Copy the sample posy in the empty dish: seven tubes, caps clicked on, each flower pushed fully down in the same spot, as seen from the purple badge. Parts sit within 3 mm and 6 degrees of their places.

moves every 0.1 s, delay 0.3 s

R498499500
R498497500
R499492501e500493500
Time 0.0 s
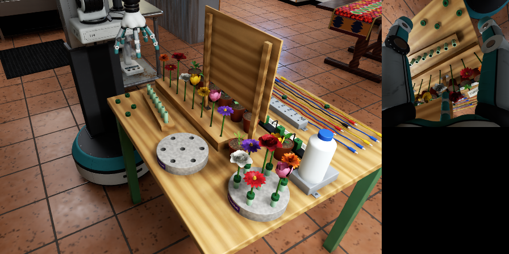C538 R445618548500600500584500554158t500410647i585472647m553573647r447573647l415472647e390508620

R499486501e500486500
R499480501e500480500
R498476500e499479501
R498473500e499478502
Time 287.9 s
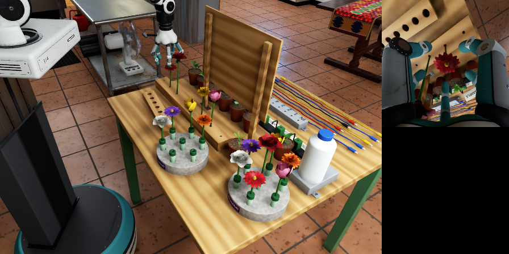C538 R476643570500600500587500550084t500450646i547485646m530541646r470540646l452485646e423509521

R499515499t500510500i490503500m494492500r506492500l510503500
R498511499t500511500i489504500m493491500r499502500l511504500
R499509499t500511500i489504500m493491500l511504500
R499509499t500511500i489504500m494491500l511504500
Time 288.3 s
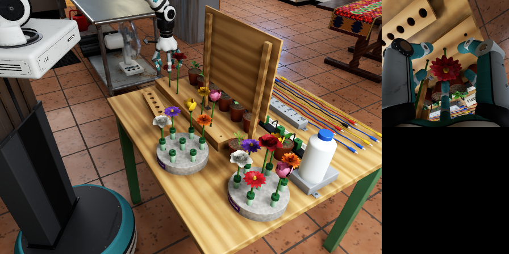C538 R476653570500600500587501550073t500456646i542486646m526536646r474536646l458486647e426515523

R499509499t500511500i489504500m494491500l511504500
R499509499t500502499i496501499m498497499r503495500l504501499
R499509499t500510496i485505493m491488494r513482496l515505493
R499508499t500502500i498500500m499499500r501499500l502500500
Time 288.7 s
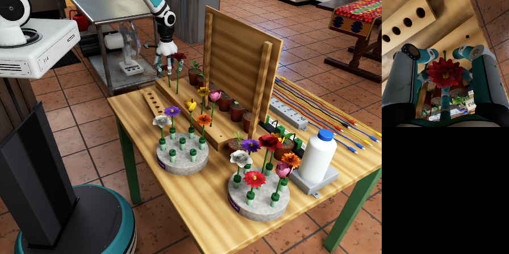C538 R476657570500600500587500550058t500469646i530491647m519526646r472539646l470491647e427518524

R499504499i499500502m499499502r500501501l501500502
Rt500499502m501502503r498502502
Rt500500501r503496501
Rt500502500i499500500m498498500r503496500l501500500
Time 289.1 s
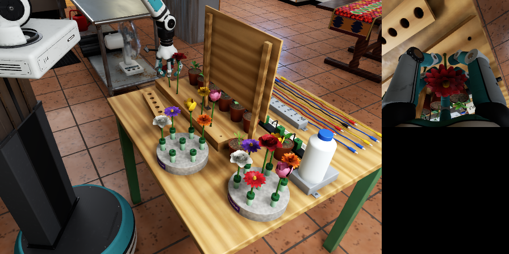C538 R476661570500600500587500550041t500476645i521493644m514519644r478531645l479493644e428521525

Rt500504500i495502500m497496500r503496500l505502500
Rt500505500r503496500l505502500
Rt500504500i495502500m497496500r503496500l505502500
Rt500504500i494502500m497496500r503496500l506502500
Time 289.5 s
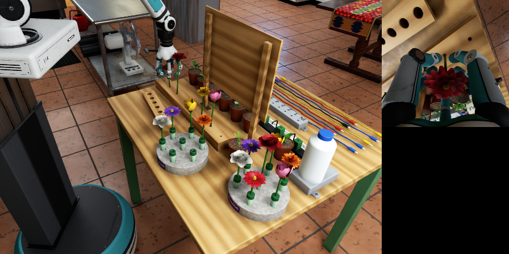C538 R476661570500600500587500550040t500477646i522493647m514519646r478530647l478493647e428521525

Rt500504500i494502500m497496500r503495500l506502500
Rt500504500i494502499m497496500r503496500l506502499
Rt500504500i494502499m497496500r503495500l506502499
Rt500504501m497495500r503495500
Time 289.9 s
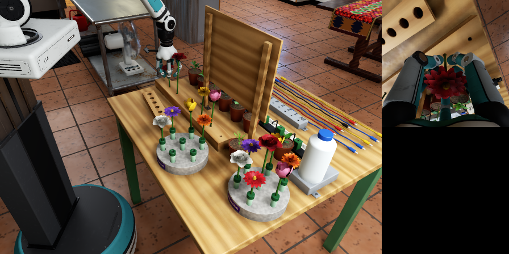C538 R476661570500600500587500550030t500481646i517495647m511515647r481526647l483495647e428521525

Rt500504500r503495500
Rt500504500m499499500r504495500l501500500
Rt500501499m500499499r504495500
Rr504495500
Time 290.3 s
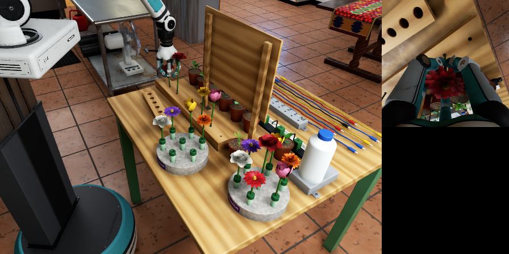C538 R476661570500600500587500550018t500486647i511497647m507511647r485520647l489497647e428521525

Rr504495499
Rr504495500
Rr504495500
Rt500502499i498500499m499498499r503496499l503500499
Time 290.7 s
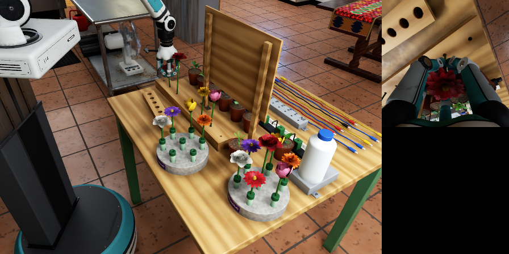C538 R476661570500600500587500550013t500487647i510497647m507511647r489514647l489497647e428521525

Rt500511494i485505491m491487491r508488491l515505491
Rt500515491i480506486m487482486r512484486l521507486
Rt500510494i486504491m492487491r508489491l515504490
hold
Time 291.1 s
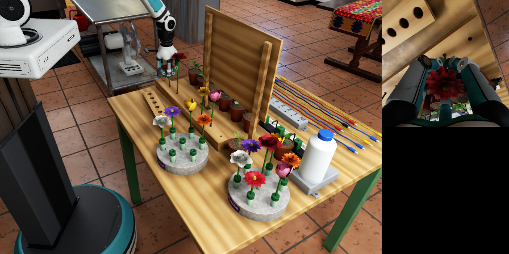C538 R476661570500600500587500550010t500487647i510497647m507511647r492510647l490497647e428521525

Rt500509495i487501492m492489492r508490492l516504490
Rt500510494i485502491m491488490r509489490l517504488
R499498499i484502490m490487490r509488490l519504488
R503492498m491487490l518504488
R507483497i485501491m491488490
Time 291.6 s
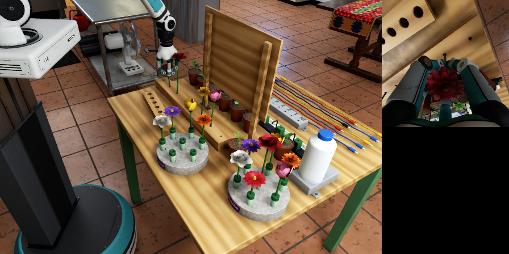C538 R476661570500600500587500550004t500490645i507499645m505508645r494508645l491498646e427521525

R506472497t500506496i490499494m494493494r505494495l513503492
R500464497i490502494m494491494r505493495l511505493
R491456495500499500500t500506496i489502493m493491493r506493494
R483454489500497500500l512504492
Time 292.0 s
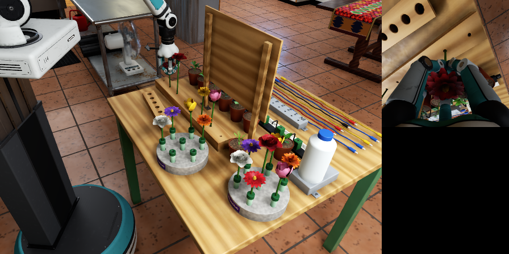C538 R478657570500600500586500550002t500491645i507499645m505507645r494508645l492497646e427519524

R479456479500496500500t500507496i487502492m492490492r507491493l514504491
R480462469500496500500t500509495i485503491m491488490r508489491l516505489
R489469458500497500500t500511494i483503489m490486489r509487490l518506488
R498476451500497501500t500511493i482504488m489485488r510487489l519506487
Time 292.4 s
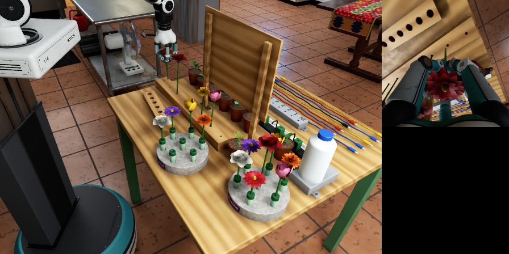C538 R474639567500600500585500553003t500491645i508500645m505507645r494508645l492497646e422506519

R505480448499496501500
R508482447499496500500t500509494i483503489m490486489r509488490l517506488
R510483447499496500500
R510484447500496500500i484502490r509489491
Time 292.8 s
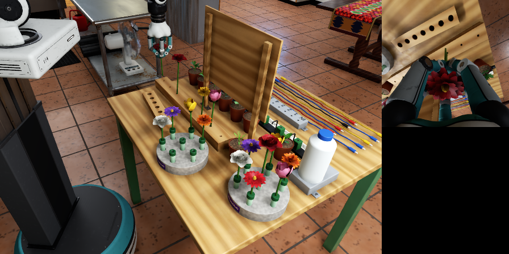C538 R471626546500600501582500558002t500492644i507500644m505507645r494508644l492497646e415488504

R511485447500496500500m490487489
R512486447499497500500t500509495l516506489
R512486447499497500500
R512486447499496500500
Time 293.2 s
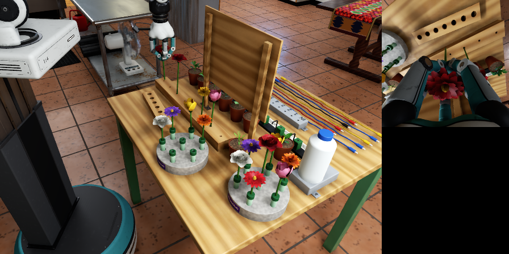C538 R476620524500600501578499562002t500492644i507500644m505507645r494508644l492497646e413482492

R512487446499496500500
R512488446499496500500t500508495i485502491m491487490r508489491
R512489446499497500500m491488490r508490492l515506490
R512490446499497500500i486501491
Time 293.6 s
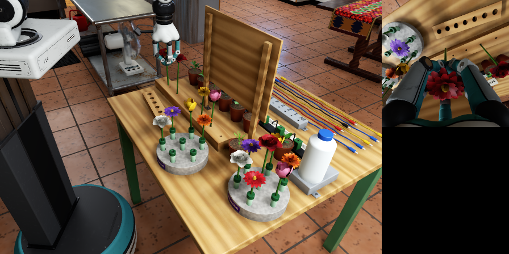C538 R481614501500600501575500566002t500492645i507500644m505507645r494508644l492497646e412479481

R512492446500496500500l514506490
R511495446500496500500i486501492m491489491
R509498445499497499500t500506496i488500493m493491492r506493494l512505492
R507502445499497499500t500504497i490500495m494492494r505494495l510505494
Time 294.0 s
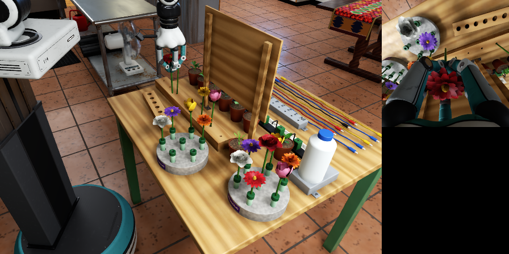C538 R487610478500600501571500570002t500492645i508500644m505507645r494508645l492497646e413478472

R503506445499496500500t500506496i488500493m493490492r506492494l512505492
R498512446499496500500t500506497i489501494m493491494r506493495l511505493
R495520451499497500500t500508496i487502492m492489492r507490493l514505491
R495526459500497500500t500509494i485503490m491487490r508489491l517505489
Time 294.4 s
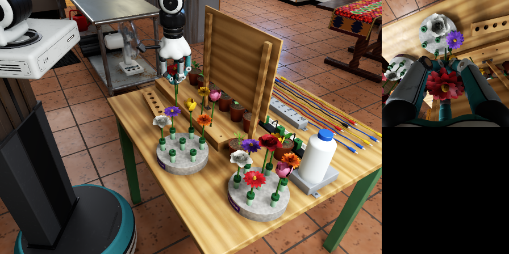C538 R490611455500600501567500574003t500491645i508500645m505508645r494508645l492497646e415480463

R496526474t500509494i484503490
R497522487499499499500t500508495i485502491l515506489
R498512496r508490492
Rt500507496i486502492m492488491r507491493l514505491
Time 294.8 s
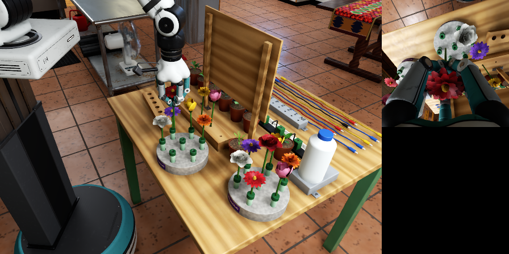C538 R488621438499600501564500577002t500492644i508500645m505507645r494508644l492497646e421485455

R498499500500500500500t500504497i490500494m494491493r505494495l510504493
hold
Rt500505497
Rt500506497i489502494m493491493r506493495l512505493
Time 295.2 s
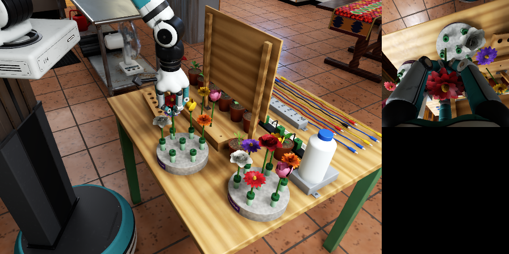C538 R488625437500600500564500577003t500491645i508500645m506507645r494508645l492497646e422486454

Rt500507496i487502493m492489492r507492494l513506492
R499500500i487502492r507491493l513506491
Rl513505491
Ri488501493m493490492r506492494l512505492
R499499500
Rr506493494
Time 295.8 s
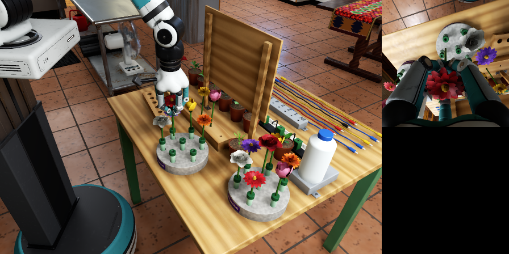C538 R488625437500600500564500577003t500491645i508500645m505508645r494508645l492497646e422486454

R499499500
R498505500t500506497m493490493
R497515499l511505493
R495524498500500501500
R494529498
R495527498500500501500i489501494m494490493r506493495
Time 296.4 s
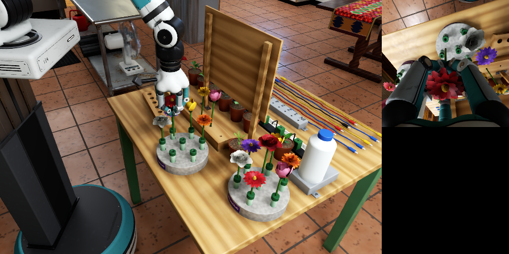C538 R488627437500600500564500577003t500491645i508500645m505508645r494508644l492497646e424488454

R498520499t500505497l510505493
R500514500m494491493r505494495
R502511501i490501494l510505494
R503510501l509505494
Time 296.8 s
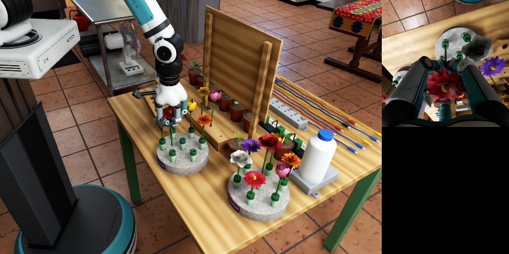C538 R486638437498600500564501577003t500491645i508500645m506508645r494508645l492497646e430494452

R502510501m494491494r505494496
R500511500
R498514499r505494495l510505494
R498512499
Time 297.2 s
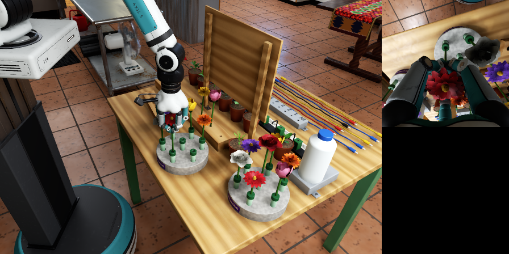C538 R487643437498600500564501577003t500491645i508500645m505508645r494508644l492497646e432496452

R498505499
Rl509505494
R498499500
Rr505494496
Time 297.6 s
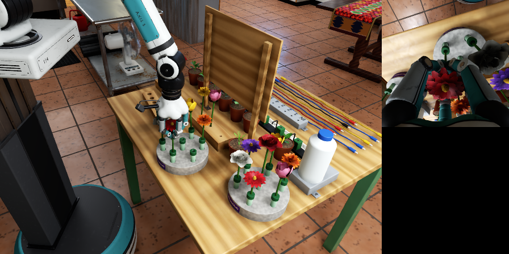C538 R488649437498600500564501577003t500491645i508500645m506508645r494508644l492497646e435500451

R499504500
R499512500m494491493
R499519500
R499522500
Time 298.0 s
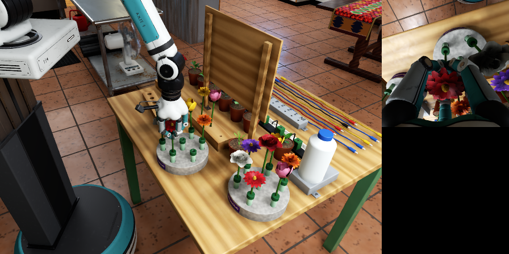C538 R487649437498600500564501577003t500491645i508500645m506508645r494508644l492497646e435500451

R499521499
R499519499
R499513500
R499506500
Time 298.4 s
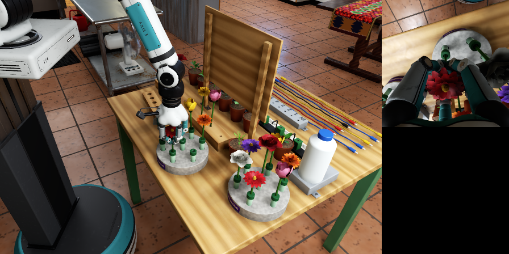C538 R487656437498600500564501577003t500491645i508500645m506508645r494509645l492498646e439505450

Ri489501494m494489493r506493495l510505494
Rt500507496i487502493m493488492r507492494l512505492
Rt500508495i485502491m491487491r508489492l516504490
Rt500506496i489501493m493490492r506492493l513503491
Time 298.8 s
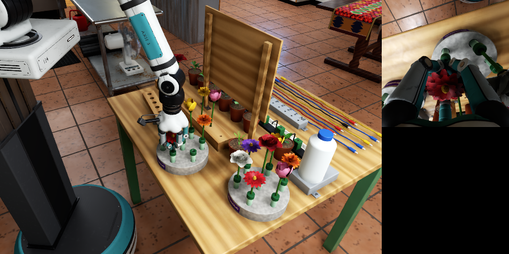C538 R487661437498600500564501577003t500491645i508500644m505508645r494508645l492498646e441509449

Rt500494500i503497499m501502498r498503499l499498497
Rt500485501i518492502m511515501r490515502l483493500
Rt500481501i523490503m514519502r487519503l478492501
Rt500482502i521492503
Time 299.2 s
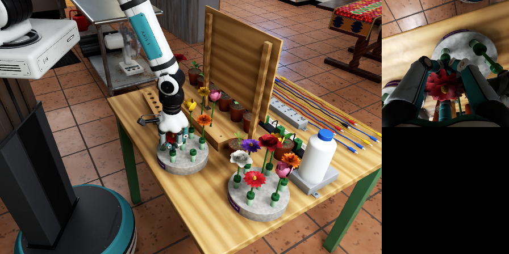C538 R487661437498600500564501577002t500491645i507500644m505507645r494508644l491498646e441509449

Ri511496501
R499498500
hold
R499497500t500497500i503499500m502502500r499502500l498499500
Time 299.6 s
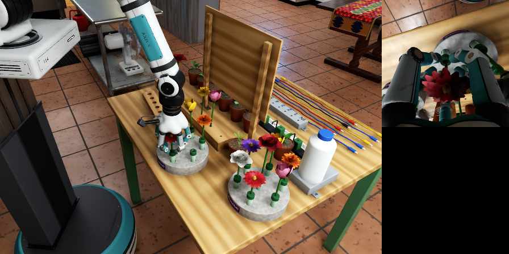C538 R487662437498600500564501577041t500472646i527491646m517523646r483523646l473491646e441510449

R499495499t500494500i506498500m503505500r497504500l495498500
R499493499t500491500i509497500m505507500r495507500l492497500
R499493500t500490500i510497500m506509500r493509500l489497500
R499493500t500490500i510497500m506509500r493509500l489497500
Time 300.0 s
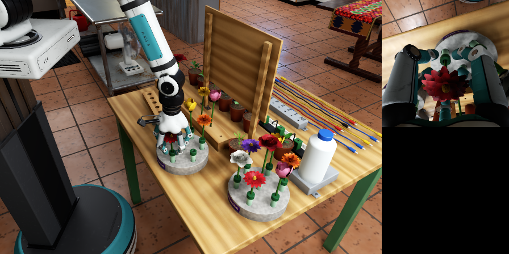C538 R487661437498600500564501577051t500466647i532489646m520527646r480527647l468490646e441509449

R499493500500500499500l493498500
R499492499r498503500
R499493499
R499493500
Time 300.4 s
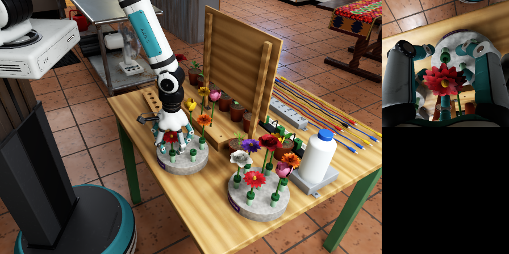C538 R487659437498600500564501577075t500454647i543486647m526537646r473537647l457486646e440507450

R499493500500500499500
R499492500
R499492500
R499487500
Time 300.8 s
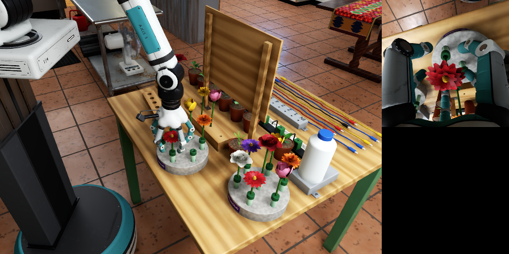C538 R487656437499600500564500577080t500452647i545485647m528539646r472539647l455486646e438505450

R499479499
R499471499t500504500i497501500m498497500r502497500l503501500
R499465500t500508500i493502500m496494500r504494500l506502500
R504462506t500510500i490503500m494492500r506492500l509503500
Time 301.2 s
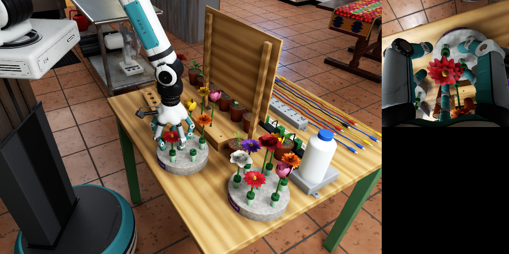C538 R487651437500600500564500577080t500452647i546485647m528539646r472539647l455486646e436500451

R512461516t500506500i490503500m494492500r503496500l510503500
R521465527t500506500i495502500m497496500r503496500l504501500
R526473536500501500500t500501500i499500500m500499500r501499500
R529481540t500506498i493502498m496494498r505493498l506502498
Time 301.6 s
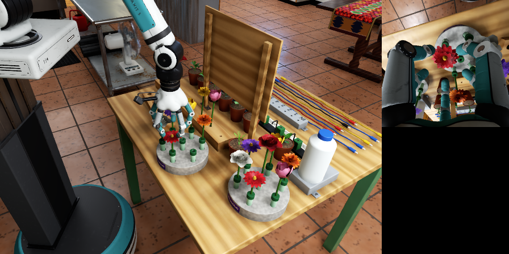C538 R489637439500600500564500577064t500461647i538487647m524533647r476533647l461488646e429492455

R531485541t500501500i499501500m499499500r501499500l501500500
R531488542501501500500t500503499i497501499m498498499r502497499l502501499
R531491542t500506499i493503498m496494498r505493498l507502498
R531494542t500499501i501500501m501501501r500500501l500500501
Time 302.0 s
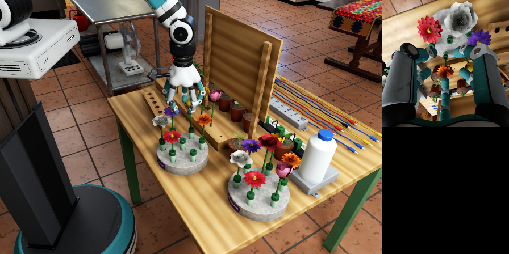C538 R501626454500600499564500577053t500465646i532489646m520528646r479528646l467489646e430491463

R531497542500501500500t500498501r499502501
R531501542t500496501
R530505540
R523510531
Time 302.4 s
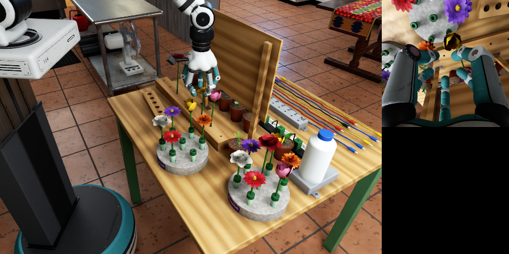C538 R513623470500600500565500576045t500469646i529491645m518525645r482525645l470490645e434496470

R514514519501501499500
R506512508
R501506502
hold
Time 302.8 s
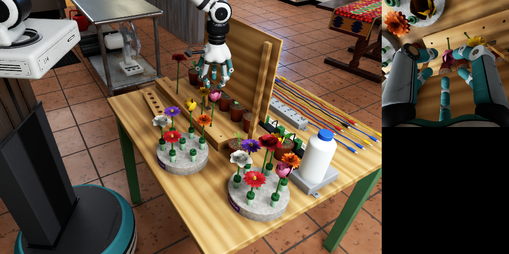C538 R526626487499600499566501575054t500465647i533490647m521528647r480528647l467489647e441506477

hold
hold
hold
hold
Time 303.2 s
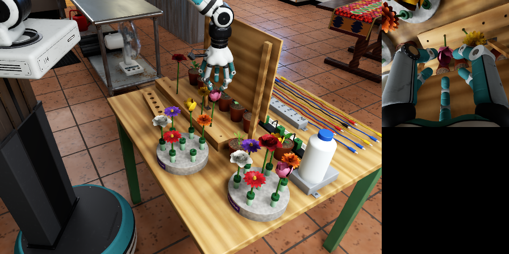C538 R527629489500600500566500575054t500465647i533490647m521528647r480528647l467489647e443509479

R498498498
hold
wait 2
R499510500
R499521500
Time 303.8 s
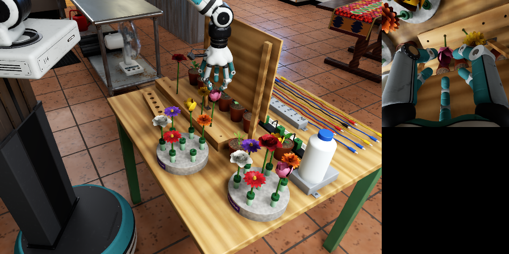C538 R527629489500600500566500575054t500465647i533490647m521528647r480528647l467489647e443509478

R499526500
R499524499t500502500i498500500m499498500r501498500l502501500
R498519499t500506500i494502500m497495500r503496500l505502500
R497513498t500509500i491503500m495493500r505493500l508503500
